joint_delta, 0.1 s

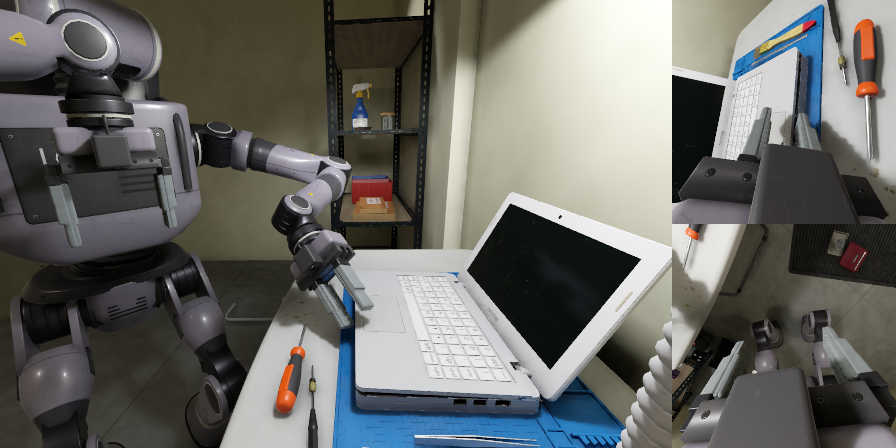R joints 104 11 -83 99 105 -97 89, 359 -4 194, 0 0 -100, 0 -100 0, 94. L joints 61 55 -81 115 14 -57 14, 549 225 53, 84 -9 -53, -51 -43 -74, 32. Torso joints 208. Camera 828 -48 298, -72 63 -28, 66 75 -3

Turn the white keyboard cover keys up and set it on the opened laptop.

L495497500518492481507499
